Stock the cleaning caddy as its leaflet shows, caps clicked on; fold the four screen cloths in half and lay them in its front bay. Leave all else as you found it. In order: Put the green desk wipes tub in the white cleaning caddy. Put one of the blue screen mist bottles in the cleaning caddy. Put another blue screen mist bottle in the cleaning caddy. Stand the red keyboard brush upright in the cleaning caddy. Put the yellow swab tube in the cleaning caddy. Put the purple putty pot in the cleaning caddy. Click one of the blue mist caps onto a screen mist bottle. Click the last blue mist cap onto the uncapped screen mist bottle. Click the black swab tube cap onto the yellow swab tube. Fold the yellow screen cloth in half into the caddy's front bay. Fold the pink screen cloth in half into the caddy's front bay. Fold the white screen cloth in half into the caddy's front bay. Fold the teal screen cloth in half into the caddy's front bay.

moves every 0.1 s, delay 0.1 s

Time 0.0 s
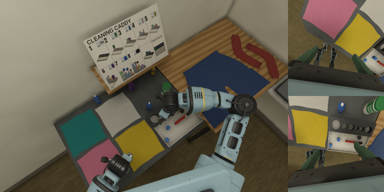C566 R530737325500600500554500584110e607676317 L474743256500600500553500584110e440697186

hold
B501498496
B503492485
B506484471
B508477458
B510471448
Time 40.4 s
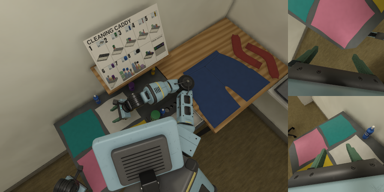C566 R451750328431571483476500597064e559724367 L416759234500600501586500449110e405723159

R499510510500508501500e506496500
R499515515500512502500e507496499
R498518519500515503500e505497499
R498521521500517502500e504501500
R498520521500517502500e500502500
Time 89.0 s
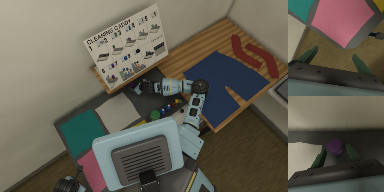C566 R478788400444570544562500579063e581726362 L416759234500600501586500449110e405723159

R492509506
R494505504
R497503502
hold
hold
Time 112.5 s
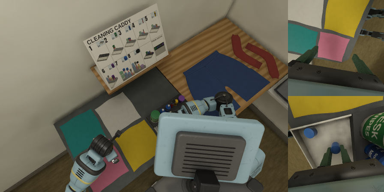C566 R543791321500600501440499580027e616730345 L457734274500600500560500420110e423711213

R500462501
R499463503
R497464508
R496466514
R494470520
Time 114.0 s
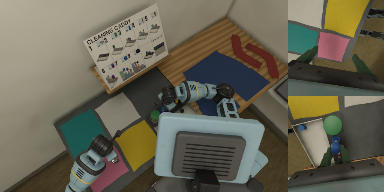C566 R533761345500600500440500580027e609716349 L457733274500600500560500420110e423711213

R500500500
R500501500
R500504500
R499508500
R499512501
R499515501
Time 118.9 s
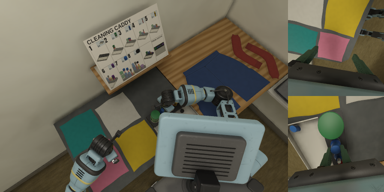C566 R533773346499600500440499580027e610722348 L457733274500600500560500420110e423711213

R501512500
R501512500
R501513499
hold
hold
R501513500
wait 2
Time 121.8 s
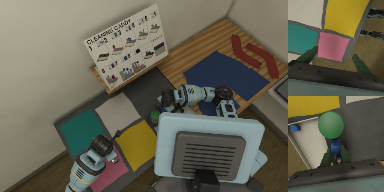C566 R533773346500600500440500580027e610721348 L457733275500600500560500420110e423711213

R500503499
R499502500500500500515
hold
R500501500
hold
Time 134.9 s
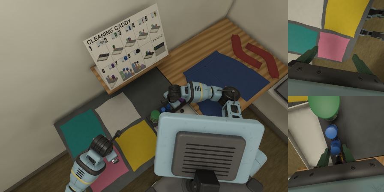C566 R543774353500600500440500580042e620721347 L457733274500600500560500420110e423711213

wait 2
R500489500
R501478499500500500503
R504471497500502500500
R508472494500505501500
R510481492499511502500
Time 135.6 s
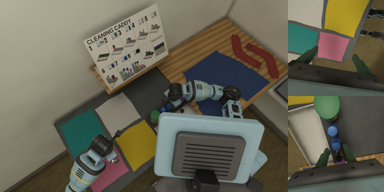C566 R544765352500600500442500581045e622717347 L457733274500600500560500420110e423711213

R512491491498515503500
R513498490498517504500
R515500489499518504500
R516501488498517504500
R516501489498517504500
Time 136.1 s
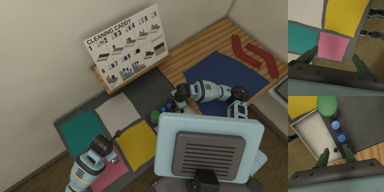C566 R551761347493600499467499595045e633716344 L457733275500600500560500420110e423711213

R516502490498517504500
R515503492499517504500
R513505495499518503500
R512506498499518503500
R511507501500518502500
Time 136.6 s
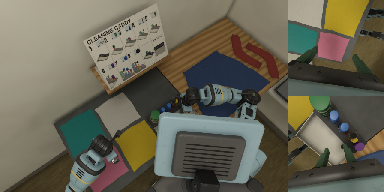C566 R559762343486599500500500600045e644714339 L457733274500600500560500420110e423711213

R511508503500517502500
R510510504500517502500
R510510506501518502500
R510510506501518501500
R509511506501518502500
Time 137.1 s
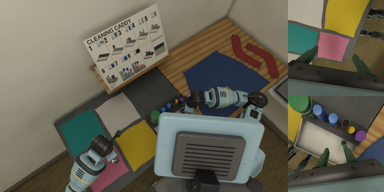C566 R565767345484598507532499595045e651713335 L457733274500600500560500420110e423711213

R509511506500517502500
R510511506500518502500
R510510506501518502500
R509511505501517501500
R508513505500516501500
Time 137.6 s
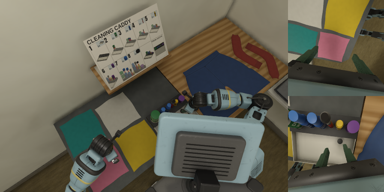C566 R570773349484598513561499579045e655713332 L457733274500600500560500420110e423711213

R507517505500515501500
R504523505501509501500e499502500
R501529505
R499526504
R499519502
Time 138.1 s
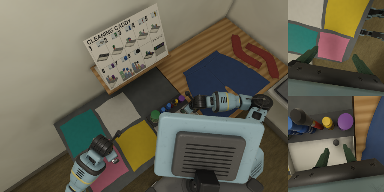C566 R572785351485598517574500567045e655715332 L457733274500600500560500420110e423711213

R499510501
R500503500
hold
hold
R499507500499501501497
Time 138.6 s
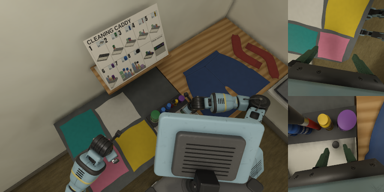C566 R572788352485597517574500567045e654716332 L457733274500600500560500420110e423711213

R499514500
R499518500
R499516500
R499510500
hold
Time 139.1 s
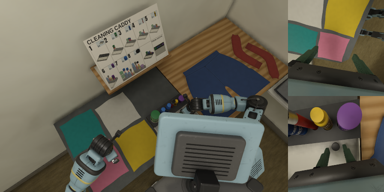C566 R572796352485598516574501567042e653719332 L457733275500600500560500420110e423711213

R500500500500500500497
R500500500500500500497
hold
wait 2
R500501500
R500503500
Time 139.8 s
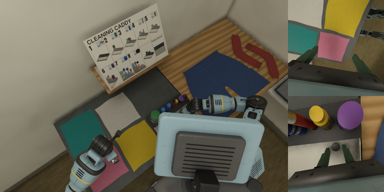C566 R571796352485597516574501567039e653719332 L457733274500600500560500420110e423711213

R500504500
R500505500
R500505500
R500505500
R500505500
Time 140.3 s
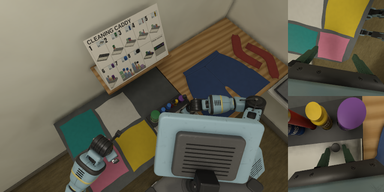C566 R571798352485597516574501567039e653720332 L457733274500600500560500420110e423711213

R500505499
R500504500
R500500500
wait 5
R500499500
hold
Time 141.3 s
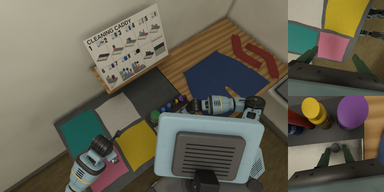C566 R572799351485598516575501567039e652721332 L457733274500600500560500420110e423711213

R500499500
hold
hold
R500500500500500500461
hold
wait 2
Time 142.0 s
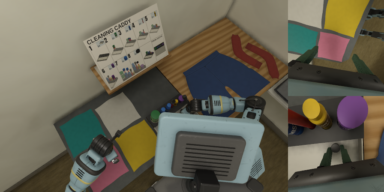C566 R571799351485597516574501567027e652721332 L457733274500600500560500420110e423711213

hold
hold
R501491499
R502481498
R502471497
R502465496
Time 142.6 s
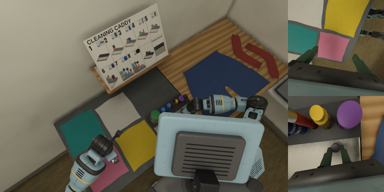C566 R572792351485597516575501567027e654717332 L457733275500600500560500420110e423711213

R503462497
R502463498
R500470501500495500500
R498478504500490500500
R498487505500486500500
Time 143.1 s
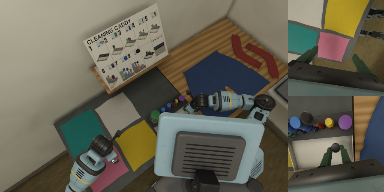C566 R572775351483597515569501572027e657711331 L457733274500600500560500420110e423711213

R497492505501484500500
R497494505501483500500
R496494505500482500500
R496495506500482500500
R496495507500482500500
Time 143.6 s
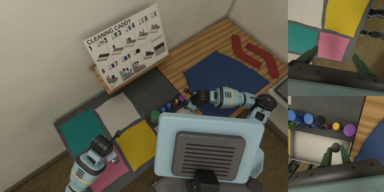C566 R571771353479597509543501590027e657711331 L457733274500600500560500420110e423711213

R496495507501482500500
R496495507501482500500
R496496506500482499500
R495497506500482499500
R495498506501482500500
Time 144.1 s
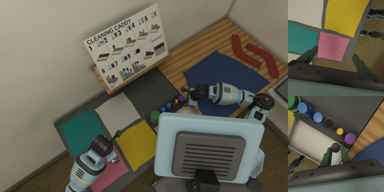C566 R568769357478597502511500599027e654712333 L457733274500600500560500420110e423711213

R495498507501482500500
R493498508500482500500e491500507
R491499509500482500500
R491500509500482500500
R491502508500482499500
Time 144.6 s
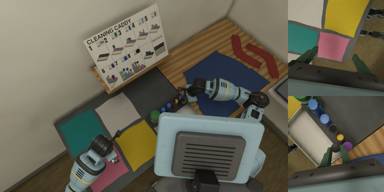C566 R564768361478597495477500597027e649713337 L457733274500600500560500420110e423711213

R490502508500482500500
R491502507500483500500
R493502505500484500500
R494502504501487500500
R493505504501492500500
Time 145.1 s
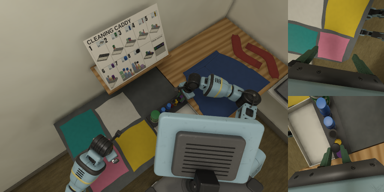C566 R560769364481597488449500586027e642716340 L457733275500600500560500420110e423711213

R493507504
R495506502
hold
hold
hold
hold
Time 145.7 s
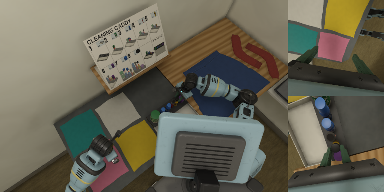C566 R558771365481597488447500585027e640718341 L457733275500600500560500420110e423711213

hold
R500501500
R500503500
R500504499
R499505499
R499506499
R500506500
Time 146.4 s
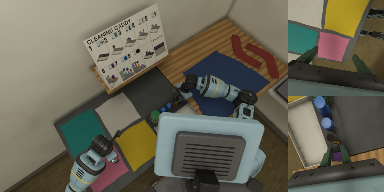C566 R558773365481597488447500585027e639718341 L457733274500600500560500420110e423711213

R500506500
R500506500
R500506500
R500505500
R500505500
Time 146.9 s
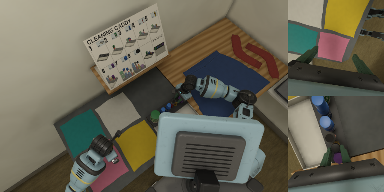C566 R558776365481597488447500585027e639719341 L457733274500600500560500420110e423711213

R500506500
R500500500
hold
hold
hold
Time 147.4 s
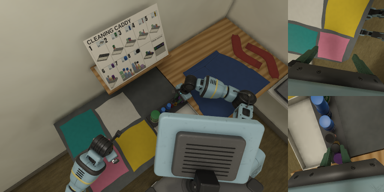C566 R558777365481597488447500585027e639719341 L457734275500600500560500420110e423711213

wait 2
R500501500
R500503500
R500506500
R500509500
R501511500
R501512500500500499500
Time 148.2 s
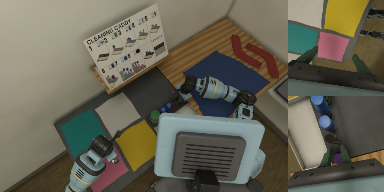C566 R558777365480597488447500585027e639720341 L457733274500600500560500420110e423711213

R501512500
R501512500
R501510500
R501512500
R501513500
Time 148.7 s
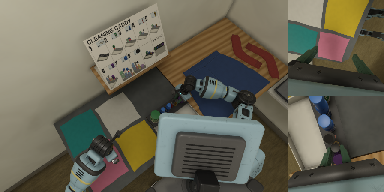C566 R558778365480597488447500585027e639720341 L457733274500600500560500420110e423711213

hold
R502513500
R502514500
hold
hold
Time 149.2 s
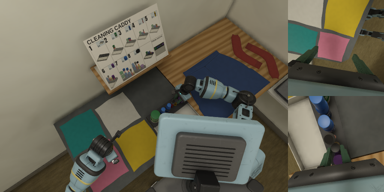C566 R557779364480597488447500585027e639721341 L457733274500600500560500420110e423711213

R502514501
hold
hold
hold
R501503501500500499500
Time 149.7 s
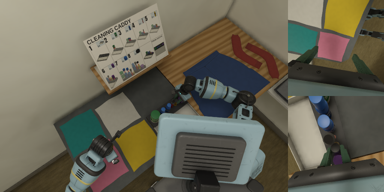C566 R557779365480597488447500585027e639721341 L457733274500600500560500420110e423711213

R502504500
R502501500
R502496499
R501489500500500499500
R500483501
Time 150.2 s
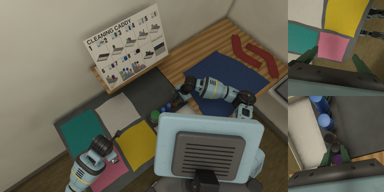C566 R558778364480597488447500585027e639720341 L457733274500600500560500420110e423711213

R500482500
R500484500
R501490500
hold
hold
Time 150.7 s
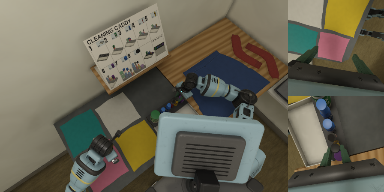C566 R558770365481597488447500585027e640718341 L457733274500600500560500420110e423711213

hold
hold
R505501493
R510501485499500501500
R516501476498500503500
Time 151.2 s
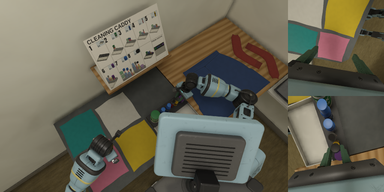C566 R559770363481597488447500585027e642717340 L457733275500600500560500420110e423711213

R520502471498499503500
R521506469497499504500
R517512470497498504500
R512521474496498505500
R506528478495498506500
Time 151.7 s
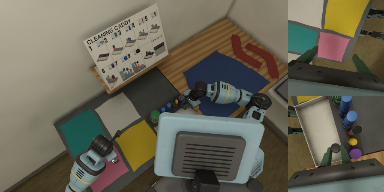C566 R569774348475595484445500584027e656713331 L457733274500600500560500420110e423711213

R503533482495498507500
R501533486496498507500
R501532490497499505500
R500528494
R500522497
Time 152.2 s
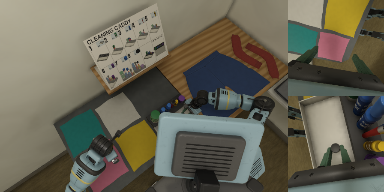C566 R570791340466591476443500582027e658716329 L457733274500600500560500420110e423711213

R500515500
R500508500
R500503500
hold
hold
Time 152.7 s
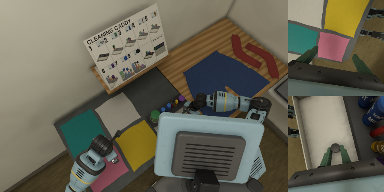C566 R570797340466591476443500582027e657718330 L457733274500600500560500420110e423711213

R500501500
R500503500
R500504500
R500505500
R500505500
R500505500
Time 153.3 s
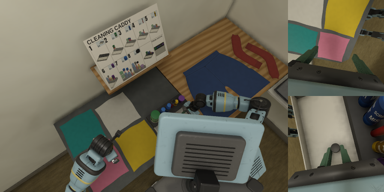C566 R570798340466591476443500582027e657719330 L457733274500600500560500420110e423711213

R500504500
R500504500
R500500500
hold
hold
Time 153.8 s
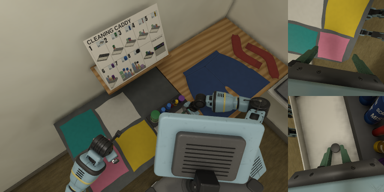C566 R570799340466591476443500582027e656719330 L457734275500600500560500420110e423711213

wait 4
R499499500
hold
hold
hold
R500500500500500500515
hold
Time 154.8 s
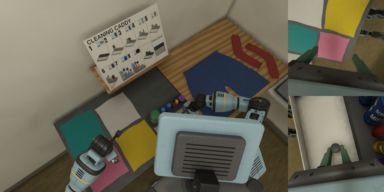C566 R570799340466591476443500582027e656719330 L457733274500600500560500420110e423711213

hold
hold
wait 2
R501500500502500497500
R501499500504499494500
R500499500507499491500
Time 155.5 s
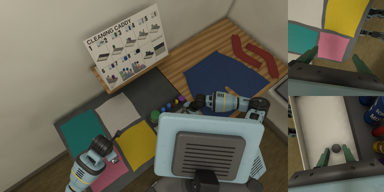C566 R570799340468592478443500582042e656719330 L457733275500600500560500420110e423711213

R500499501509499488500
R501499501509498487500
R501499502509498487500
R501500502509499488500
R500500501508499490500
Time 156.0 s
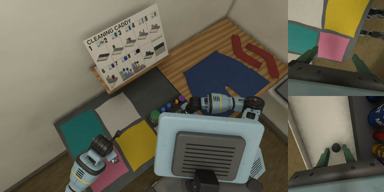C566 R571798340490599492440500580042e649724334 L457733274500600500560500420110e423711213

R501501501506500493500
R501501501504500495500
hold
hold
hold
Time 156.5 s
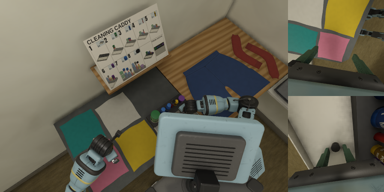C566 R571798341499600500440500580042e646726335 L457733275500600500560500420110e423711213

R500501500
R500502499
R500503499
R500504500
R500504500
R500504500
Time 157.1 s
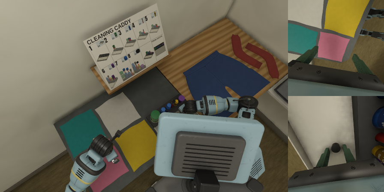C566 R571800340499600500440500580042e646726335 L457733274500600500560500420110e423711213

R500503500500500499500
R500500500500500500500
hold
hold
hold
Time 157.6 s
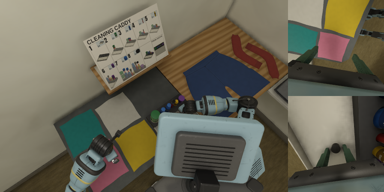C566 R571800340500600500440500580042e646727335 L457734275500600500560500420110e423711213

hold
hold
hold
R500499500
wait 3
R500500500500500499460
R500500500500500499460
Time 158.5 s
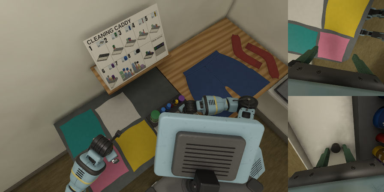C566 R571800340500600500440500580042e646727335 L457733274500600500560500420110e423711213

R500500500500500500460
hold
hold
hold
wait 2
R501492501
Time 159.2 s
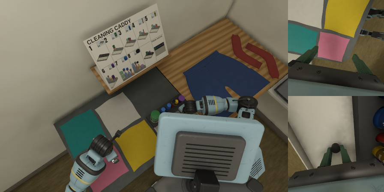C566 R571800340500600500440500580027e646727335 L457733274500600500560500420110e423711213

R501482501
R502472501
R503467501
R503464502
R502464504
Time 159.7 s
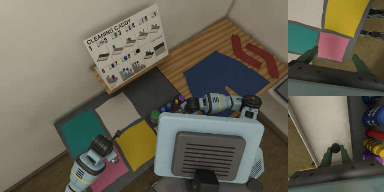C566 R572785341500600500440500580027e649721335 L457733274500600500560500420110e423711213

R499467509
R494471516
R488477523
R484484528
R482489531
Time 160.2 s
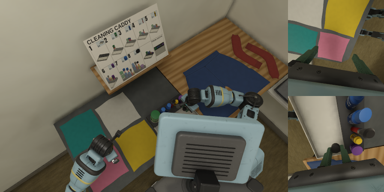C566 R568771351500600499440500580027e644719338 L457733274500600500560500420110e423711213

R482493530
R482498527501500500500e478502510
R484503524
R488506517
R493507510
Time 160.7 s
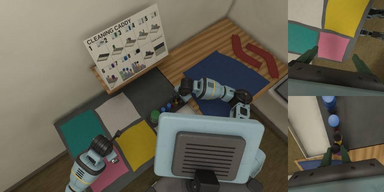C566 R559771364500600499440500580027e633721343 L457733275500600500560500420110e423711213

R497504504
R499502501
hold
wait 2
R501501500
R501503499
